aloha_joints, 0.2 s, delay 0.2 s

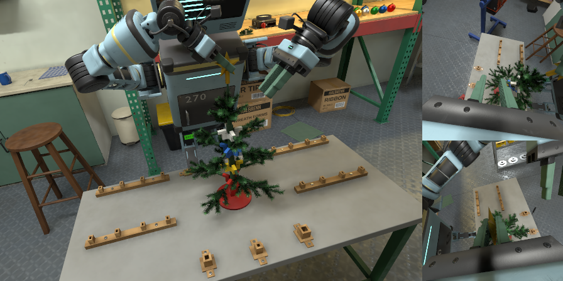R joints 138 29 -75 97 127 -70 -14, 430 17 545, -1 69 -72, 100 0 -1, 15. L joints 129 22 -69 60 121 -90 -44, 585 66 523, -2 -67 -74, -100 4 0, 29. Torso joints 424. Base. Camera 1113 -186 769, -82 15 -56, 24 97 -9
[2.253, 0.392, -1.205, 1.046, 2.108, -1.577, -0.765, 0.26, 2.412, 0.515, -1.308, 1.691, 2.210, -1.221, -0.246, 0.14, 0.424, 0.000, 0.000, 0.000]

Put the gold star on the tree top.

[2.253, 0.392, -1.205, 1.046, 2.108, -1.577, -0.765, 0.26, 2.394, 0.523, -1.313, 1.716, 2.194, -1.204, -0.243, 0.00, 0.424, 0.000, 0.000, 0.000]
